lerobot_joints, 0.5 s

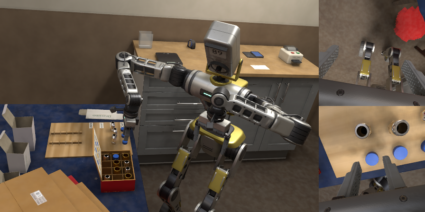R joints 101 73 -115 129 -104 78 -79, 342 -299 55, 8 -9 -99, -68 -73 0, 38. L joints 111 42 -85 110 -68 102 -109, 376 147 263, 0 0 -100, 0 -100 0, 110. Torso joints 364. Base. Camera 1339 521 995, -72 -47 -50, -59 80 11
{"right_j1.pos": 101.3, "right_j2.pos": 73.5, "right_j3.pos": -115.2, "right_j4.pos": 129.4, "right_j5.pos": -103.6, "right_j6.pos": 78.4, "right_j7.pos": -79.4, "right_grip.pos": 34, "left_j1.pos": 110.9, "left_j2.pos": 42.0, "left_j3.pos": -84.6, "left_j4.pos": 110.2, "left_j5.pos": -68.3, "left_j6.pos": 102.3, "left_j7.pos": -108.6, "left_grip.pos": 100, "t1.pos": 363.9, "forward.pos": 0.0, "left.pos": 0.0, "turn_left.pos": 0.0}

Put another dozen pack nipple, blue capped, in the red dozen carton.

{"right_j1.pos": 97.3, "right_j2.pos": 72.2, "right_j3.pos": -116.8, "right_j4.pos": 127.9, "right_j5.pos": -107.8, "right_j6.pos": 74.5, "right_j7.pos": -78.1, "right_grip.pos": 34, "left_j1.pos": 110.9, "left_j2.pos": 42.0, "left_j3.pos": -84.6, "left_j4.pos": 110.1, "left_j5.pos": -68.4, "left_j6.pos": 102.3, "left_j7.pos": -108.6, "left_grip.pos": 100, "t1.pos": 363.9, "forward.pos": 0.3, "left.pos": 0.0, "turn_left.pos": 0.0}
